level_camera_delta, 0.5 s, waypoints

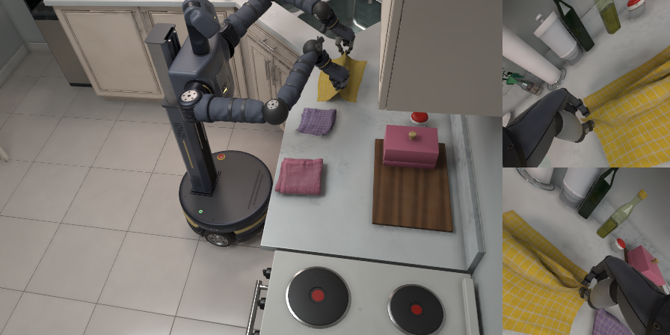R 225 1227 1407, 0 100 -1, 97 -1 -23, 0, tips 16 41 123, 18 56 124, 7 45 63, -11 43 56, -22 42 51. L 280 1228 1641, 0 100 0, -97 0 23, 0, tips 17 -40 123, 20 -53 124, 7 -45 63, -10 -43 56, -22 -42 51. Base. Camera 2196, -9 77 64, 99 11 0

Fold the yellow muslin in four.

R505462498499499496500t501516494i501484493m500500500r500500500l501500501 L503461500499499496500t501485494i500514493m500500500r500500500l500500500 B500500500
